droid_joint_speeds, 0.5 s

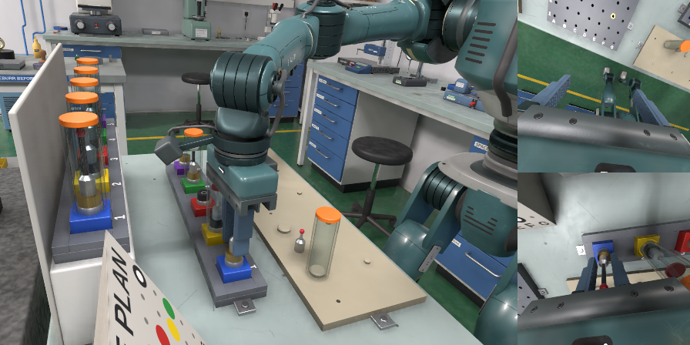R joints 84 2 -96 43 -89 81 -136, 595 -45 925, -1 0 -100, -6 -100 0, 25. L joints -26 130 41 117 126 -82 47, 370 250 1159, 0 0 -100, 0 -100 0, 110. Torso joints 442. Base. Camera 794 304 1213, -49 -76 -42, -86 51 8

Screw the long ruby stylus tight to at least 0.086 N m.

[0.00, 0.01, 0.01, 0.01, 0.00, -0.01, -0.40, 0.90, 0.00, 0.00, 0.00, 0.00, 0.00, 0.00, 0.00, 0.00, 0.000, 0.000, 0.000, 0.000]
